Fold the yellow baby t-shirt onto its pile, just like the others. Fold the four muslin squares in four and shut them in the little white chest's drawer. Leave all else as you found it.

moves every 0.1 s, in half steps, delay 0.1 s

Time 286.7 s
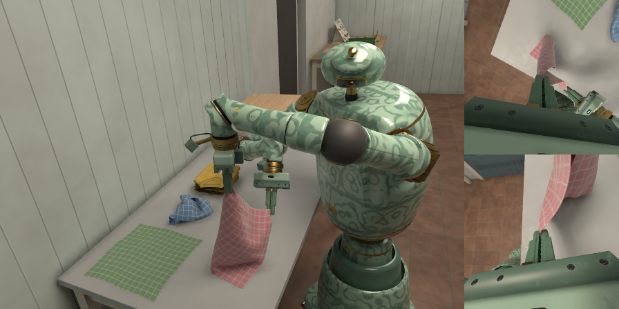C525 R514660482484581444404500527002e498642575 L485618449497600500501500600002e547569410

R491474529514508496500 L492498502500466500500
R495484518510504497500 L496500501500478500500
R500494506504502499500
hold
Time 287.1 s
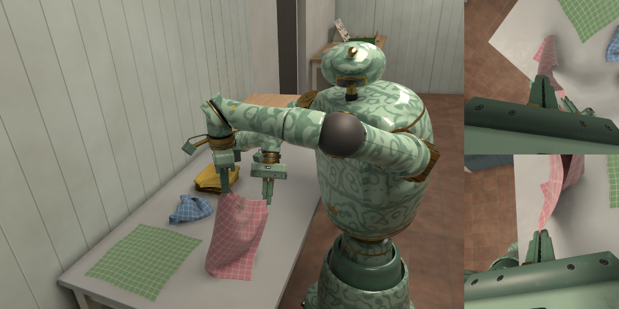C525 R512656487484586452405500531002e494635575 L483618449497600500481500598002e547567412

hold
L501498502
hold
hold
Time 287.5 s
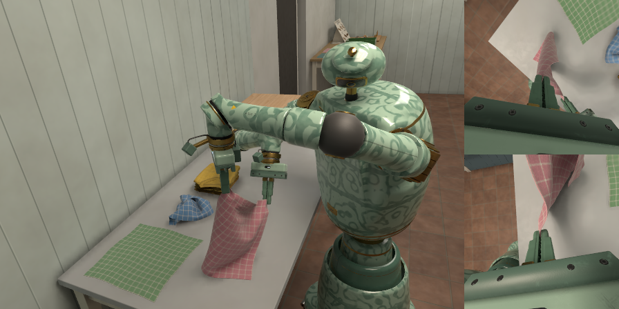C525 R512656487484586452405500532002e494635575 L483618449497600500482500598002e547567412

hold
hold
R499488511506502498500 L498498501499484498500
R496476522511506495500 L494498502499470498500
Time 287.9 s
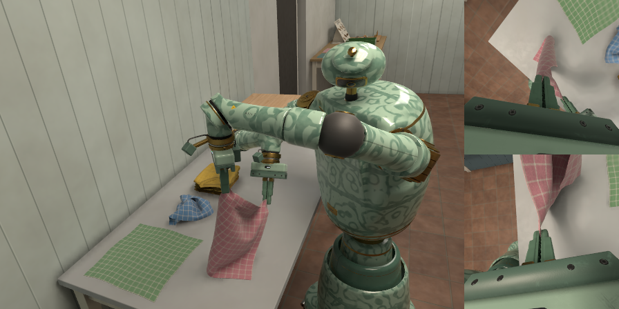C525 R512655487484587453405500532002e494634575 L483618449497600499478500597002e546567413

R495468526515508494500 L492498502500464500500
R497468526515508494500 L494498502500464500500
R499468521515508496500 L496498501500464500500
R501468518515510494500 L498498501500464500500
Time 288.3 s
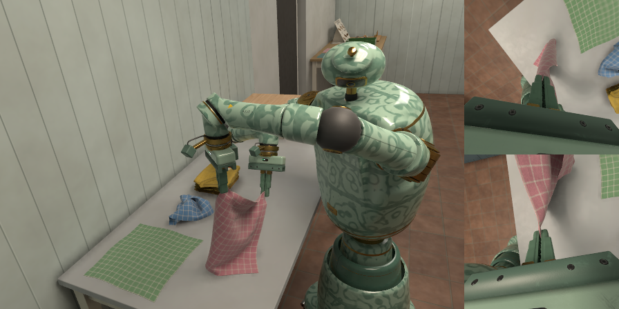C525 R511650492485591461407500537002e490621575 L482618449498600499456500590002e546565416

R503468518515510494500 L498498501500464500500e497500505
R504468515513508494500 L498500501502466499500
R506468513513508494500 L500500500500466500500
R505470511513508494500 L500498500500466500500e497498505
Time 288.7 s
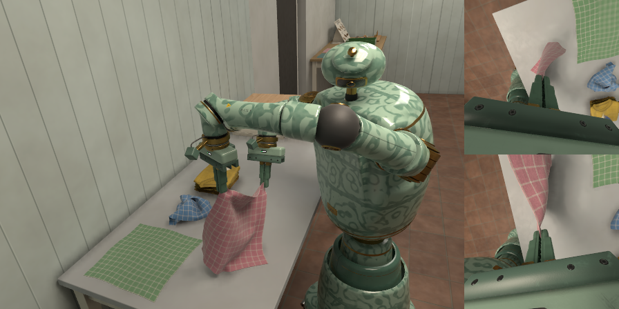C525 R512643495487595471410500543002e488609573 L481618450499600499435500576002e546564417

R507468511513508494500 L501498502500466500500
R506468509512508492500 L500500500500468500500e497508497
R506470509512508492500 L502498499500470500500
R506470507511506495500 L502500499500470500500e497506497
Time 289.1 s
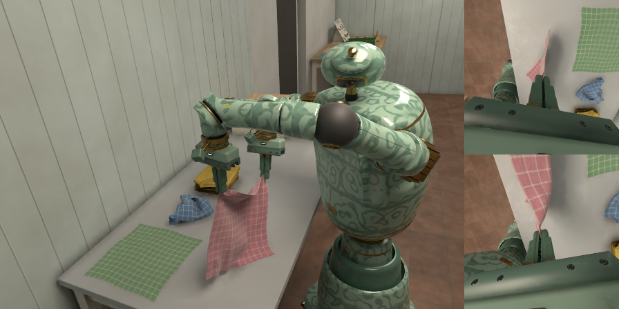C525 R513636497490598481412501548002e488598571 L481618450500600499418500558002e545565417

R506470507511506495500e503466489 L501498502500470500500
R504470505509506495500 L501498502500470500500e501504498
R503472503507504496500 L500498500500470500500
R503472503506504498500 L502500499500472500500
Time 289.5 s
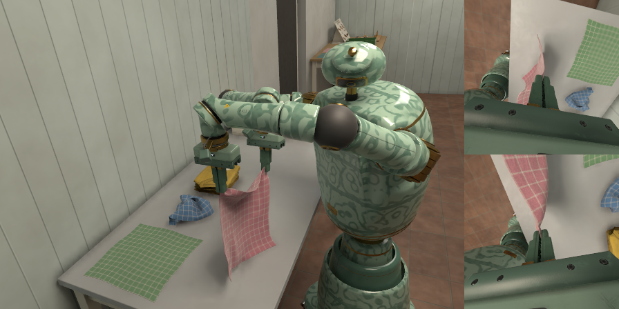C525 R514630498493599488415500552002e489591569 L481618450500600499408500538002e545565417

R503474503504504499500 L502498499500474500500
R503474503503502497500 L502498501501474502500
R503474503503502497500 L502500499501476502500
R502476501503502497500 L502500499500476500500
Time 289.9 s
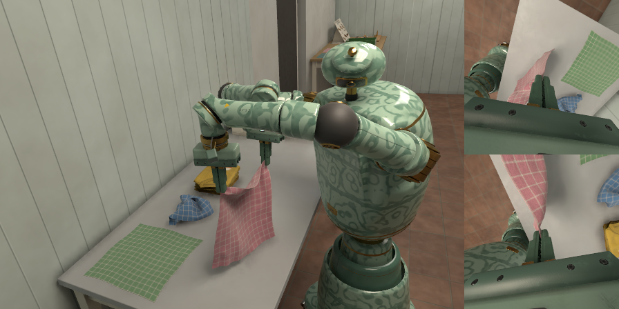C525 R514625499495600492415500553002e490585569 L481618450500600499402500519002e546564417

R502478501503504497500 L501498502502478499500
R502478501504502499500 L501498502500480500500
R501478502504502499500 L502498499500480500500
R501480502504502499500 L502498499500482500500
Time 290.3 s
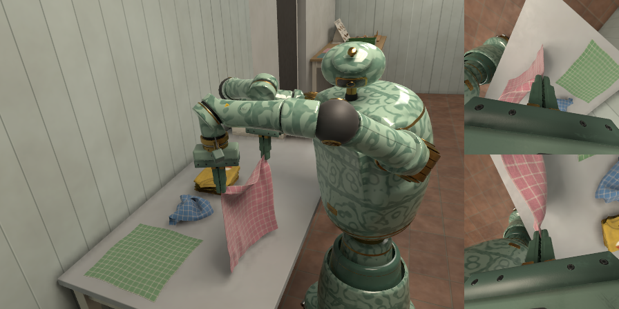C525 R514620499496600494416500555002e491581568 L481618450500600500400500504002e546562419

R502488501 L502500499500488500500
hold
hold
hold
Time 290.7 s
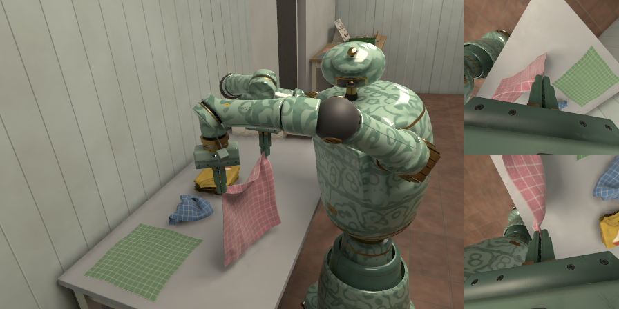C525 R514618499497600496417500556002e492579568 L481618450500600500400500496002e546562419

hold
hold
hold
hold
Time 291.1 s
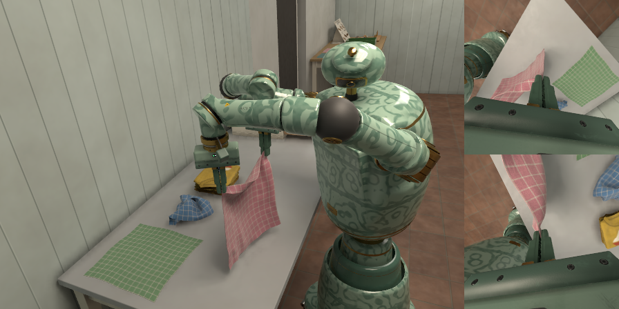C525 R514618499497600495417500556002e492579568 L481618450500600500400500496002e546562419

hold
hold
hold
hold
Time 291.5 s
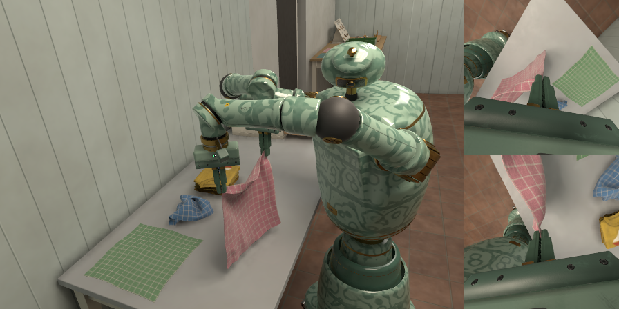C525 R514618499497600495417500556002e492579568 L481618450500600500400500497002e546562419

hold
hold
hold
hold
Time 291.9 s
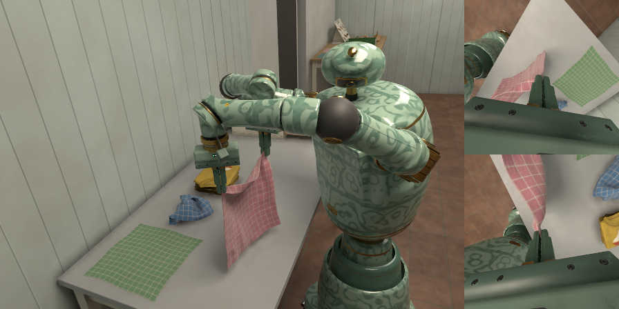C525 R514618499497600495417500556002e492579568 L481618450500600500400500497002e546562419

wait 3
B499498496
B496494487
B491488475
B486481464
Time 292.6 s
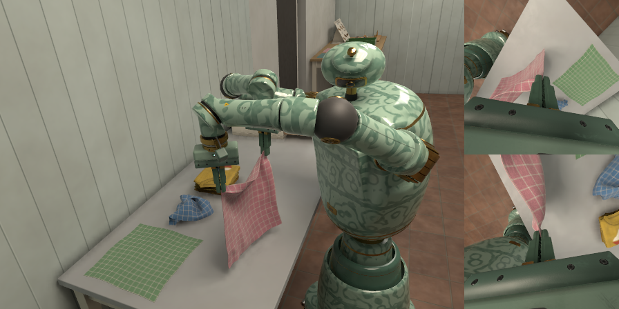C525 R514618503497600496418500557002e495579575 L480618454500600500400500499002e544562424

R502498506 B482476453
B479472443
B476468434
B473465428
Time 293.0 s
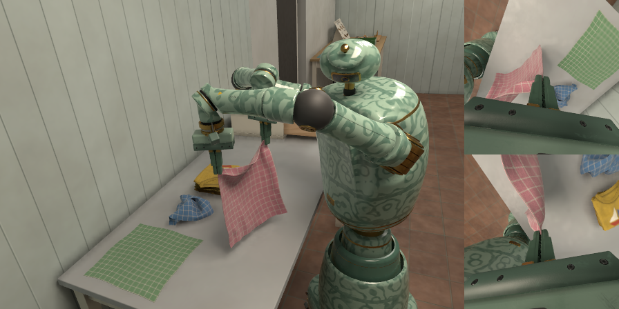C525 R518618529496600496427500569002e511579606 L477618486500600500401500514002e535562449

B470463424
B469461421
B469461420
B470461420
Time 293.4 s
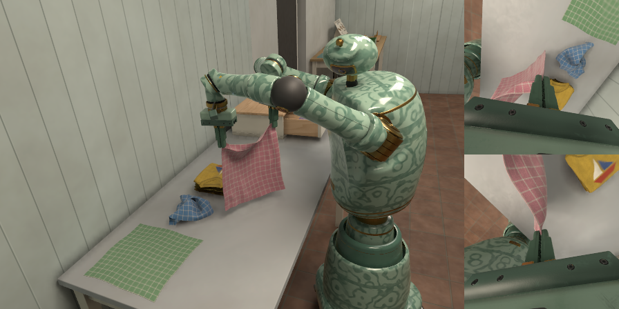C525 R534618572495600497447500585002e542579644 L483618541500600500408500538002e530562486

B471462422
B472464427
B474468434
B478472441
